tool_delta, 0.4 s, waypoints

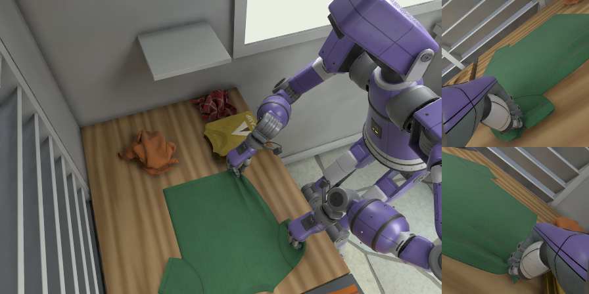R 61 1007 684, -1 100 0, -93 -1 -36, 0, tips 14 41 125, 22 52 126, 2 49 124, -13 47 121. L 233 1006 435, 0 100 0, 93 0 36, 0, tips 14 -41 125, 21 -52 126, 3 -50 126, -12 -47 122. Base. Camera 1823, 0 78 62, 100 0 0

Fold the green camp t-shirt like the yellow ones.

R501501497502500500500t508545471i495470484m503488494r500500500 L499497491498500500500t507455471i497527485m502515491r500500500
